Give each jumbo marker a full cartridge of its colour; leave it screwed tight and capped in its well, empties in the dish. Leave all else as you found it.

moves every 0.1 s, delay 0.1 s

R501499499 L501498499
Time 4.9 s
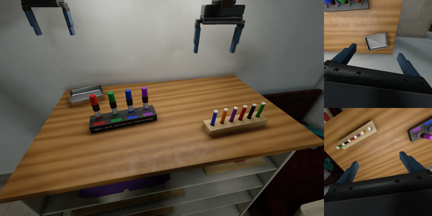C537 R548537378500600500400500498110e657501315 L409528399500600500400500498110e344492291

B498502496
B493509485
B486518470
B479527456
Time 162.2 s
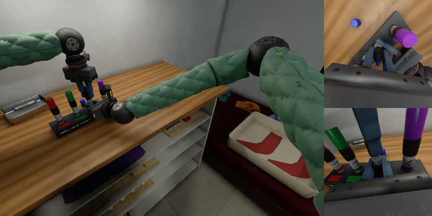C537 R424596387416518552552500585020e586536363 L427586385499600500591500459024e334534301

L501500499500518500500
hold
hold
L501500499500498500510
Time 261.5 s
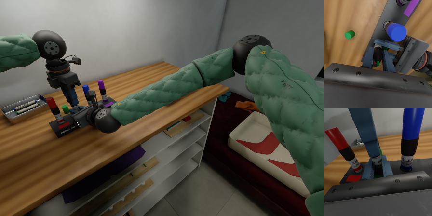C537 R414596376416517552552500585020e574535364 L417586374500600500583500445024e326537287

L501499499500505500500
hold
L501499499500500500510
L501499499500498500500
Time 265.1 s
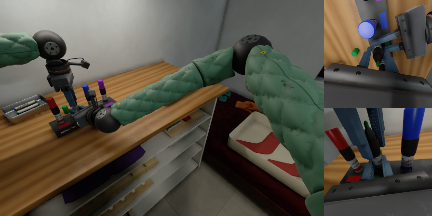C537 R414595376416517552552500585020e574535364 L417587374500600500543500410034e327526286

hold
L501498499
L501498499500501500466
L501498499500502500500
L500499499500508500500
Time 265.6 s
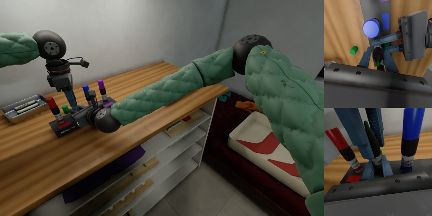C537 R414595376416517552552500585020e574535364 L417586374500600500543500410034e327526286

L500499498500527500500e501502503
L500499499500546500500
L501499499501554500500e501505504
L501499499501556500500
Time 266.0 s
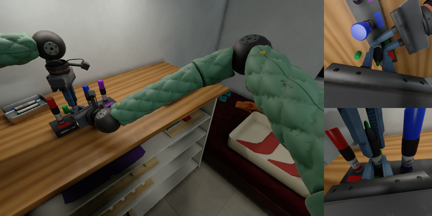C537 R413596376416517552552500585020e574535364 L417587374500600500498500400024e327528285

L501499499500556501500e500506504
L500499499500556500500
L501499500500556500500e501504504
L501499500500555500500
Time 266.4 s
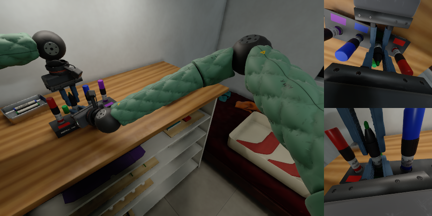C537 R413595376416518552552500585020e574535364 L417587374501600500426500432024e326529286

L501499500501556500500e501504504
L501499500501556500500
L501499500501556500500e501505504
L502499500500555500500
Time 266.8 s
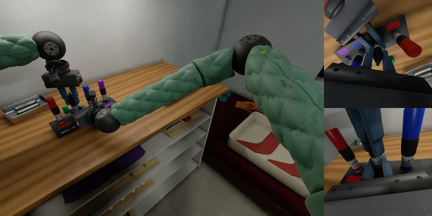C537 R414596376416517552552500585020e574535364 L417587374500600500400500498024e326531286

L502498500500555500500e500504503
L502498499500556499500
L502499499500555499500e500506503
L502499499500555499500
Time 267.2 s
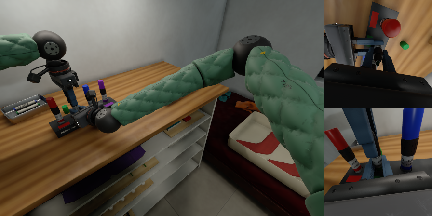C537 R414595376416517552552501585020e574535364 L416587374500600499429500571024e326532286

L502498499500556499500e501503503
L502498499500557499500
L502498499500556500500
L502498499500555500500e501504504
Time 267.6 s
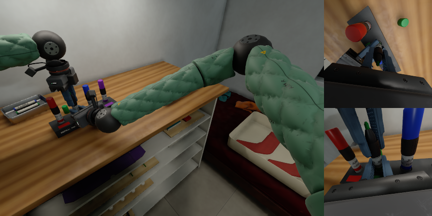C537 R414595376416517551552500585020e574535364 L416587374500600500512501599024e326534287

L502499499500556499500
L501498499500557499500e501503503
L501499499500556500500
L501498499500556500500
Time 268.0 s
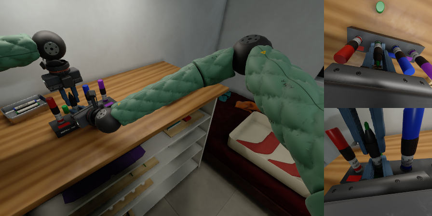C537 R414595375416517551552500585020e574535364 L417587374500600500581500559024e326535287

L502499499500556500500e501505504
L501499499500555500500
L501498498500555500500e501501502
L501498498500556500500
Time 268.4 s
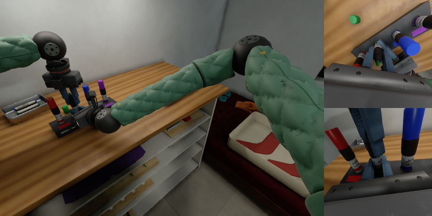C537 R414596375416517551552500585020e574535364 L417587374500600500598500482024e326536287

L501498499500544500500
L501498499500522500500
hold
hold
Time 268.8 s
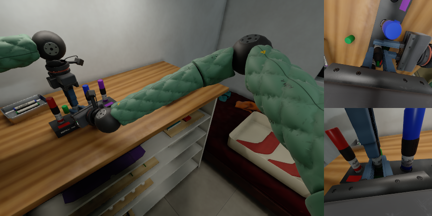C537 R414595376416517551552500585020e574535364 L417587374500600500578500437024e326537287

L501498499500498500510
L501498499500493500500
L501498499500475501500e502498504
L501498499500456501500
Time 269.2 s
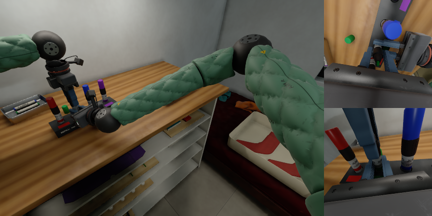C537 R414595376416517552552500585020e574535364 L417587374500600500583500444034e326536287

L501498499500446500500e502497503
L500499498500443500500
L501498499500444500500
L501499499500444500500e502498503
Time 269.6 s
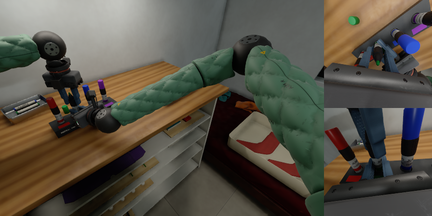C537 R414595376416517552552500585020e574535364 L417587374500600500598501518034e326536287

L501499499500445500500
L501498499500445500500
L501498499500444500500e502498503
L501498499500444500500
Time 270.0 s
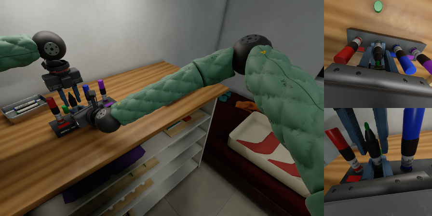C537 R414595376416517552552500585020e574535364 L417587374500600500555500584034e326534287

L501497499500445500500e502497503
L501499499500444500500
L501498499500445500500e502498503
L501499499500445500500
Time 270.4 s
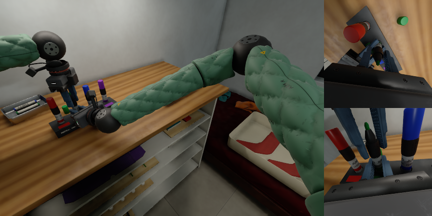C537 R414596376416517552552500585020e574535364 L417587374500600500477500597034e326533286

L501498499500444500500e503495503
L501498499500444500500
L501497499500444500500
L501498499500445500500e502498503
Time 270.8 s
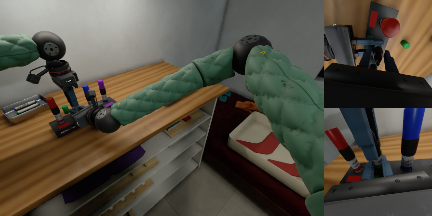C537 R414595376416517552552500585020e574535364 L417587374500600500413500549034e326532286

L501499499500446500500
L501498499500445500500e502497503
L501498499500445500500
L501498499500444500500e502497503
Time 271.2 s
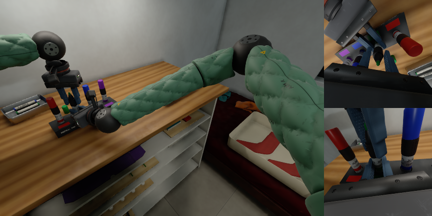C537 R414595376416517552552500585020e574535364 L417587374500600500404500472034e326530286

L501499499500444500500
L501498499500444500500e502495502
L501498499500443500500
L501498499500444500500
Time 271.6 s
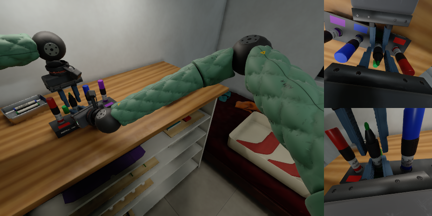C537 R414596376416517552552500585020e574535364 L417587374500600500446500416034e327528285

L501498499500444500500e502497503
L501498499500445500500
L501498499500454500500
L501499499500477500500
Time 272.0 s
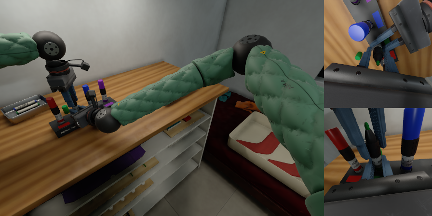C537 R414595376416517552552500585020e574535364 L417587374500600500533500406034e327527285

hold
hold
L501498499500502501466
L501498499500507501500
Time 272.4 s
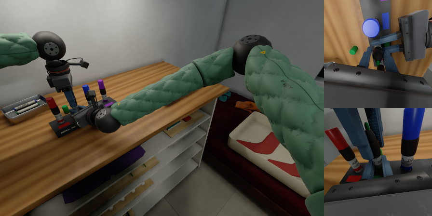C537 R414595376416517552552500585020e574535364 L417587374500600500544500410034e327527285

L501498499500525500500e501501503
L501499499500544500500
L501498499500553500500e500504503
L501499499500555500500
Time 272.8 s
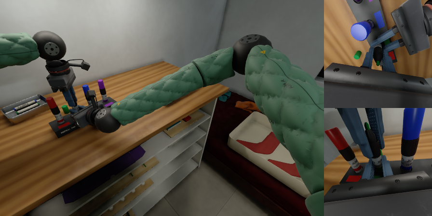C537 R414595376416517552552500585020e574535364 L417587374500600500501500400024e327528286

L501498499500556500500e500505503
L501498499500556500500
L501498499500556500500e500505503
L501499499500556500500
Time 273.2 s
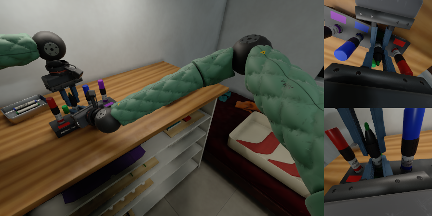C537 R414595376416517552552500585020e574535364 L417587374500600500428500431023e326529286

L501498499500555500500e501504504
L501498499500556500500
L501498499500555500500e501504504
L501499499500555500500
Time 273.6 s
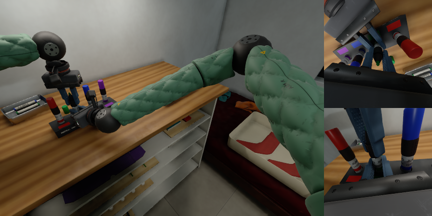C537 R414596376416517552552500585020e574535364 L417587374500600500400500495023e326531286

L501498499500556500500e501505504
L501498499500556500500
L501498499500555500500e502502504
L501499499500555500500
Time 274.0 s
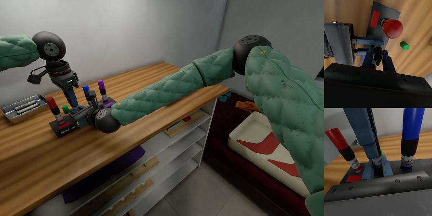C537 R414596376416517552552500585020e574535364 L417587374500600500435500576023e326532286

L501498499500555500500
L501498499500556500500e501504504
L501498499500556500500
L502498499500556500500
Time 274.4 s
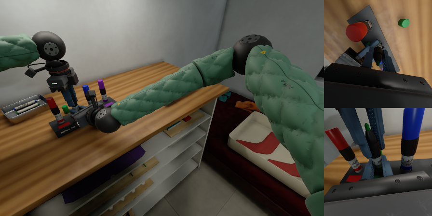C537 R414595376416517552552500585020e574535364 L417587374500600500500500600023e326533286

L501499499500556500500e502504505
L501498499500556500500
L501498499500556500500
L501498499500556500500e501503503
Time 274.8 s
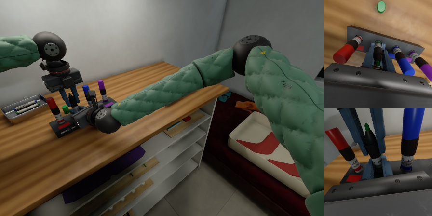C537 R414596376416517552552500585020e574535364 L417587374500600500572500569023e326535287

L501498499500555500500
L501498499500555500500
L501498499500555500500e501505504
L501499499500556500500
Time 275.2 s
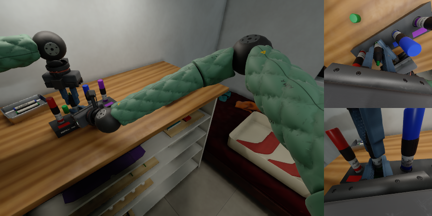C537 R414595376416517552552500585020e574535364 L417587374500600500599500485023e326536287

L501498499500545500500
L501498499500524500500e501502503
hold
hold
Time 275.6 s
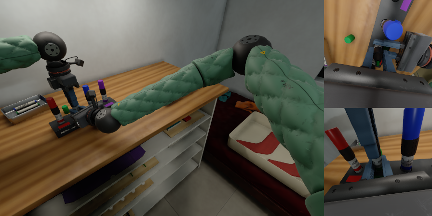C537 R414596376416517552552500585020e574535364 L417588374500600500578500437023e326537287

hold
L501498499500498500510
L501498499500492500500
L501498499500474500500
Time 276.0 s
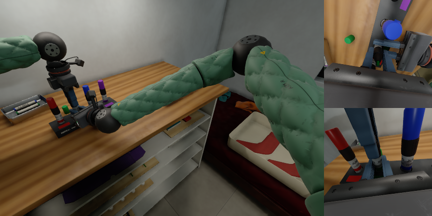C537 R414596376416517551552500585020e574535364 L417588374500600500581500441033e326537287

L501498499500455500500e501499502
L501498499500444500500
L501498499500442501500e502496503
L501499499500442501500
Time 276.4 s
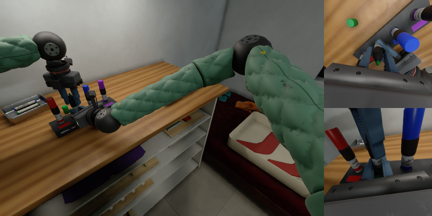C537 R414596376416517552552500585020e574535364 L417587374500600499600500501033e326536287

L501498499501443500500e502497502
L501498499500442500500
L501498499500443500500
L501498499500444500500e502498503
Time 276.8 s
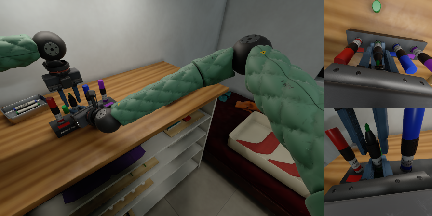C537 R414595376416517552552500585020e574535364 L417587374500600499558500581033e326535287

L501498499500443500500
L501498499500443500500e502498503
L501499499500443500500
L501498499500443500500e502498503
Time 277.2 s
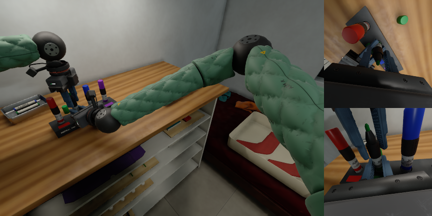C537 R414595376416517552552500585020e574535364 L417587374501600500478500598033e326534286

L501498499500447500500
L501498499500465500500
hold
hold
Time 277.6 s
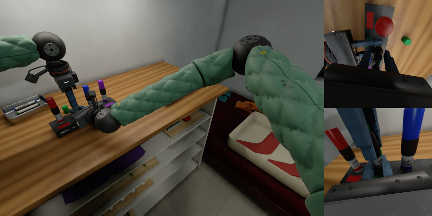C537 R414596376416517552552500585020e574535364 L417587374501600500434500575033e326533286

hold
L501498499500502501466
L501498499500507501500e502499504
L501498499500526500500
L501498499500546500500e501502503
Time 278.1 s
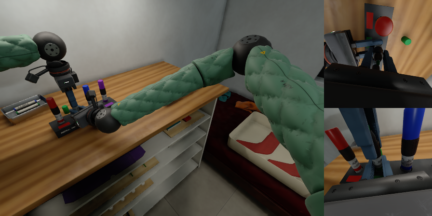C537 R414596376416517552552500585020e574535364 L417587374500600500437500577024e326533286

L501499499500556500500
L501498499500557500500e501504504
L501498499500556500500
L501498499500558500500e501505504
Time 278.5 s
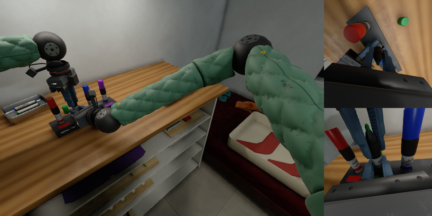C537 R414596376416517552552500585020e574535364 L417587374500600500515500599024e326534287

L501499499500559500500
L501498499500556500500e501503503
L501498499500547500500
L501498499500538500500
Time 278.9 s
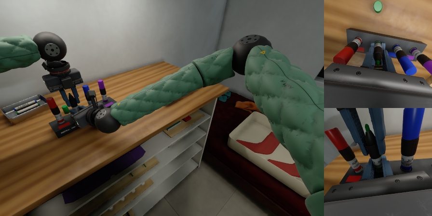C537 R414595376416517552553500585021e574535364 L417587374500600500583500556024e326535287

L501498499500535500500e501502503
L501499499500533500500
L501498499500521500500
L501498499500508500500
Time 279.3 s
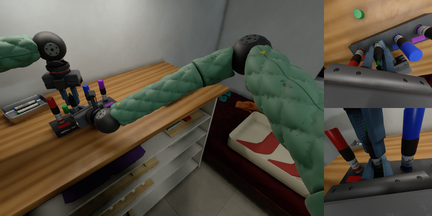C537 R414595376416517552553500585021e574535364 L417587374500600500599500512023e326536287

hold
hold
L501498499500500500517
hold
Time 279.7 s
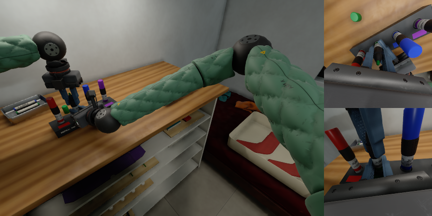C537 R414595376416517552553500585021e574535364 L417587374500600500600500510027e326536287

hold
hold
L501494499
L501485499
L501471499
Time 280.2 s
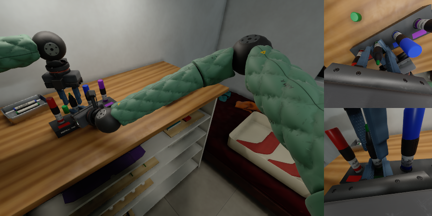C537 R414595376416517551552500585021e574535364 L417586374500600500600500509040e326535287

L501456499e504486503
L497449502500497500500e505483503
L490448507500491500500e504485502
L480472512500484500500e501495500
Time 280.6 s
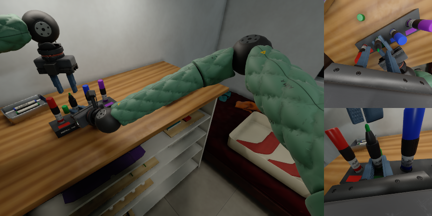C537 R414595376416517552552500585021e574535364 L415568374500600500599500512040e327529287

L472510518500477501500e497508498
L468541519500474501500e494518496
L471551518500476500500e495520498
L476549515500480500500e496518499
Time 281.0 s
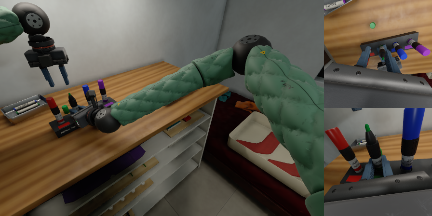C537 R414595376416517552552500585021e574535364 L404575382500600500590500544040e325533284

L481548512501483501500e498518502
L486540508501488501500e499513502
L493528504500494500500
L498514501500498500500
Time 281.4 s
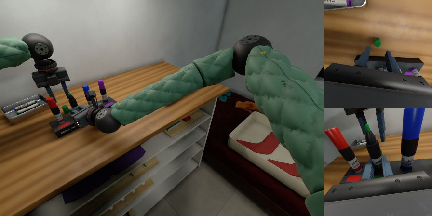C537 R414595376416517551552500585021e575535364 L396594387500600500578500562040e324539283

L500504499
hold
L501498499
hold
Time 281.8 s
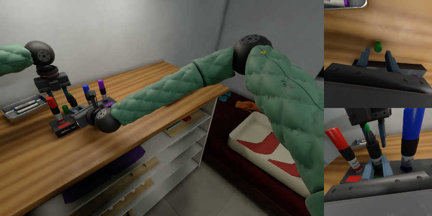C537 R414595376416517552552500585021e574535364 L395597387500600500578500563040e324539283

L501501499
L501505499
L501511499
L501518499
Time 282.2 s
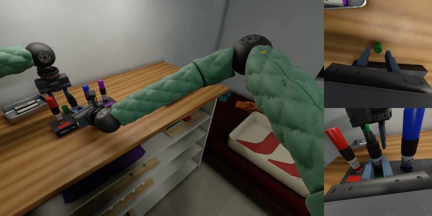C537 R414595376416517552552500585021e574535364 L396600387500600500578500563040e324540284

L501519499
L501515499
L501508499
L501502499501500500500
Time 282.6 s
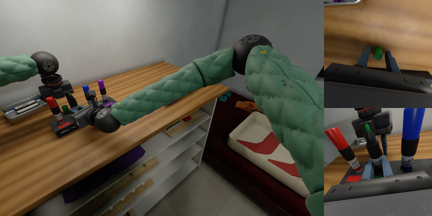C537 R414595376416517552552500585021e574535364 L396607387500600499578500563040e324542284

hold
hold
hold
L501498499500500500460
hold
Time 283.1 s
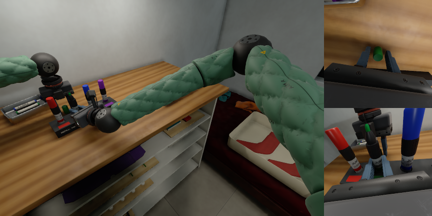C537 R414595376416517552552500585021e574535364 L396607387500600500578500563040e323543283

hold
hold
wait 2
L501493499
L501485499
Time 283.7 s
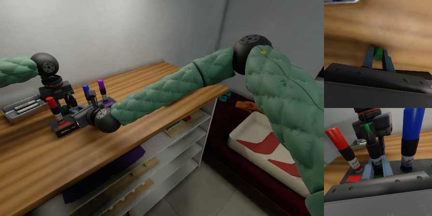C537 R414595376416517552552500585021e574535364 L396607387500600500578500563022e323543283

L503471498e503491504
L507457496e504487505
L513447492e505485506
L518444488e505485506
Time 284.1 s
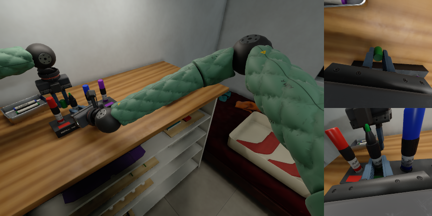C537 R414595375416517551552500585021e575535364 L397594386500600500578500563022e324537283

L523445485e507482508
L529445482
L532455480
L534467479
